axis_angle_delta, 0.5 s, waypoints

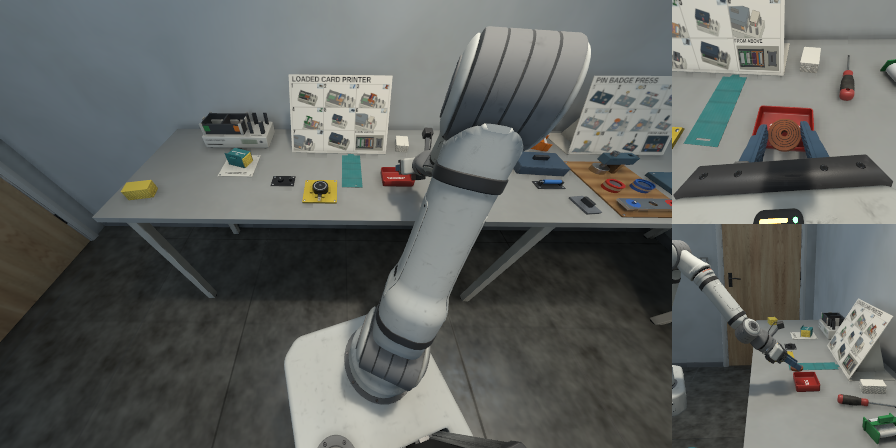R 562 -308 91, 78 -13 -62, -16 -99 2, 46. Base. Camera -3 127 567, 62 -19 -76, -30 -95 0

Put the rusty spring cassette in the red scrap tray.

position: 3.1 -0.3 -2.2; rotation: -0.78 0.61 -0.14 0.1; gripper: 3.6
base: 0.0 0.0 0.0
